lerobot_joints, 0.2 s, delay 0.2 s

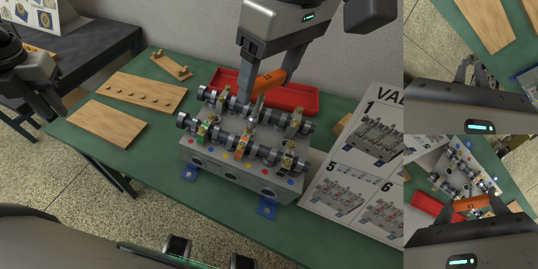R joints 129 17 -109 103 -54 79 29, 365 -21 274, 0 0 -100, -72 69 0, 76. L joints 81 96 -75 125 -86 94 -126, 300 400 172, 0 0 -100, 43 -90 0, 20. Torso joints 377. Base. Head 14 53. Camera 112 19 461, 58 15 -80, 25 -97 0
{"right_j1.pos": 129.2, "right_j2.pos": 17.0, "right_j3.pos": -108.5, "right_j4.pos": 102.6, "right_j5.pos": -54.1, "right_j6.pos": 78.6, "right_j7.pos": 29.2, "right_grip.pos": 69, "left_j1.pos": 80.8, "left_j2.pos": 96.3, "left_j3.pos": -74.9, "left_j4.pos": 124.6, "left_j5.pos": -85.9, "left_j6.pos": 94.1, "left_j7.pos": -125.9, "left_grip.pos": 18, "t1.pos": 377.1, "forward.pos": 0.0, "left.pos": 0.0, "turn_left.pos": 0.0, "pan.pos": 14.5, "tilt.pos": 53.4}

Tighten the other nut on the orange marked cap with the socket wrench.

{"right_j1.pos": 128.9, "right_j2.pos": 16.8, "right_j3.pos": -108.8, "right_j4.pos": 102.9, "right_j5.pos": -54.5, "right_j6.pos": 78.0, "right_j7.pos": 29.7, "right_grip.pos": 60, "left_j1.pos": 80.8, "left_j2.pos": 96.3, "left_j3.pos": -74.9, "left_j4.pos": 124.6, "left_j5.pos": -85.9, "left_j6.pos": 94.1, "left_j7.pos": -125.9, "left_grip.pos": 18, "t1.pos": 377.1, "forward.pos": 0.0, "left.pos": 0.0, "turn_left.pos": 0.0, "pan.pos": 14.4, "tilt.pos": 53.3}
